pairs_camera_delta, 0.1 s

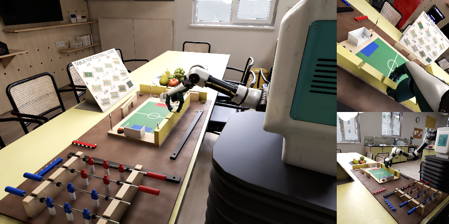R 31 -12 1040, 2 89 45, -93 -15 34, 16, tips 15 30 124, 24 61 126, 6 62 125, -10 42 56, -22 42 51. Base. Camera 1286, 0 -90 -45

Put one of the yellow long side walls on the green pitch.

position x=+0 y=+1 z=+0 rotation rx=-0.1 ry=+0.1 rz=-0.1 grip=+4 thumb thumb_x=+0 thumb_y=-3 thumb_z=+0 index index_x=+0 index_y=+3 index_z=+0 middle middle_x=+0 middle_y=+3 middle_z=+0 ring ring_x=-1 ring_y=-1 ring_z=+1 little little_x=+0 little_y=+0 little_z=+0 | base forward=+0 left=+0 turn_left=+0.0
